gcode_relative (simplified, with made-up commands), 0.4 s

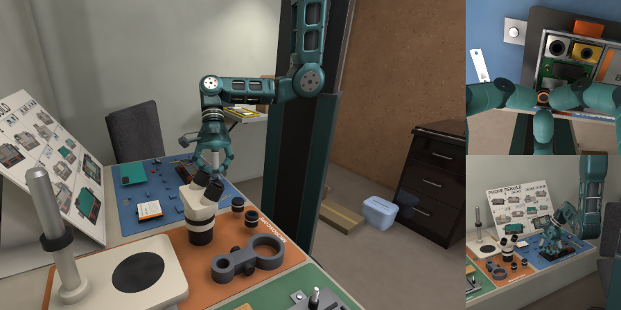R 255 -140 839, 0 0 -100, -78 -63 0, 13, tips 0 -15 137, 12 7 136, -13 7 136. Base. Camera 769 213 1160, -80 -46 -38, -50 86 2

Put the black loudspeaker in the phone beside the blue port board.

G91 G1 X0.0 Y0.0 Z2.9 A0.0 B0.0 C0.0 S14.3
